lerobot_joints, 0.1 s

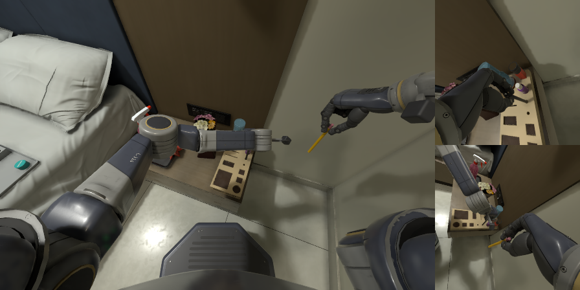R joints 82 78 -52 112 98 -93 -6, 388 -303 434, 0 0 -100, 82 57 0, 0, tips 15 37 124, 24 52 125, 7 51 125, -10 41 61, -22 40 56. L joints -16 72 -97 59 37 -71 89, 525 -151 155, 3 2 -100, -100 1 -3, 2, tips 16 -37 124, 24 -54 125, 6 -54 125, -10 -41 61, -21 -40 55. Torso joints 256. Base. Head 0 54. Camera 105 -2 755, 58 0 -81, 0 -100 0
{"right_j1.pos": 82.3, "right_j2.pos": 78.3, "right_j3.pos": -51.7, "right_j4.pos": 112.0, "right_j5.pos": 97.8, "right_j6.pos": -92.8, "right_j7.pos": -6.3, "right_grip.pos": 0, "right_thumb_x.pos": 14.7, "right_thumb_y.pos": 37.3, "right_thumb_z.pos": 124.4, "right_index_x.pos": 24.0, "right_index_y.pos": 51.9, "right_index_z.pos": 125.4, "right_middle_x.pos": 6.8, "right_middle_y.pos": 51.1, "right_middle_z.pos": 124.9, "right_ring_x.pos": -9.7, "right_ring_y.pos": 41.0, "right_ring_z.pos": 61.4, "right_little_x.pos": -21.7, "right_little_y.pos": 40.5, "right_little_z.pos": 55.5, "left_j1.pos": -15.9, "left_j2.pos": 71.8, "left_j3.pos": -96.8, "left_j4.pos": 58.9, "left_j5.pos": 37.2, "left_j6.pos": -71.2, "left_j7.pos": 89.0, "left_grip.pos": 2, "left_thumb_x.pos": 15.5, "left_thumb_y.pos": -36.7, "left_thumb_z.pos": 123.9, "left_index_x.pos": 24.0, "left_index_y.pos": -53.6, "left_index_z.pos": 125.4, "left_middle_x.pos": 6.0, "left_middle_y.pos": -53.8, "left_middle_z.pos": 125.2, "left_ring_x.pos": -9.7, "left_ring_y.pos": -40.9, "left_ring_z.pos": 60.5, "left_little_x.pos": -21.3, "left_little_y.pos": -40.3, "left_little_z.pos": 55.0, "t1.pos": 256.2, "forward.pos": 0.0, "left.pos": 0.0, "turn_left.pos": 0.0, "pan.pos": -0.1, "tilt.pos": 54.4}

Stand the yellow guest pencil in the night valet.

{"right_j1.pos": 82.3, "right_j2.pos": 78.3, "right_j3.pos": -51.7, "right_j4.pos": 112.0, "right_j5.pos": 97.8, "right_j6.pos": -92.8, "right_j7.pos": -6.3, "right_grip.pos": 0, "right_thumb_x.pos": 15.0, "right_thumb_y.pos": 41.4, "right_thumb_z.pos": 123.3, "right_index_x.pos": 23.2, "right_index_y.pos": 49.2, "right_index_z.pos": 124.4, "right_middle_x.pos": 6.6, "right_middle_y.pos": 49.2, "right_middle_z.pos": 124.1, "right_ring_x.pos": -9.9, "right_ring_y.pos": 40.2, "right_ring_z.pos": 62.0, "right_little_x.pos": -21.4, "right_little_y.pos": 40.5, "right_little_z.pos": 55.5, "left_j1.pos": -15.9, "left_j2.pos": 71.6, "left_j3.pos": -96.8, "left_j4.pos": 58.6, "left_j5.pos": 37.0, "left_j6.pos": -70.9, "left_j7.pos": 89.0, "left_grip.pos": 0, "left_thumb_x.pos": 16.6, "left_thumb_y.pos": -40.0, "left_thumb_z.pos": 122.9, "left_index_x.pos": 23.5, "left_index_y.pos": -51.1, "left_index_z.pos": 124.5, "left_middle_x.pos": 5.9, "left_middle_y.pos": -52.3, "left_middle_z.pos": 124.2, "left_ring_x.pos": -9.8, "left_ring_y.pos": -41.0, "left_ring_z.pos": 60.6, "left_little_x.pos": -20.9, "left_little_y.pos": -40.3, "left_little_z.pos": 55.1, "t1.pos": 256.2, "forward.pos": 0.0, "left.pos": 0.1, "turn_left.pos": 0.0, "pan.pos": -0.1, "tilt.pos": 54.4}
